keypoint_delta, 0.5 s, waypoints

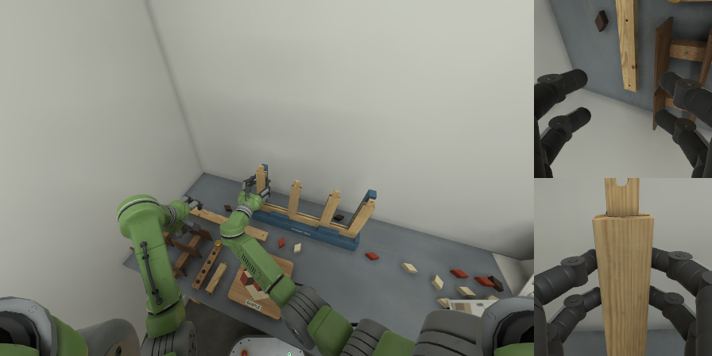R -25 561 540, 35 -1 94, 94 0 -35, 32, tips 18 -23 146, 18 24 146, -18 24 146, -18 -24 146. L -271 551 362, 0 83 55, -41 51 -76, 58, tips 19 37 146, 18 -37 146, -18 -37 147, -18 37 147. Base. Head 0 45. Camera 830, 0 71 71, 100 0 0

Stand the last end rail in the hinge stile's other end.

R500509501515499494487499504t500526488i500462481m500462482r500536482 L500500500498502496502498503t500500500i500499500r500501500 B500500500
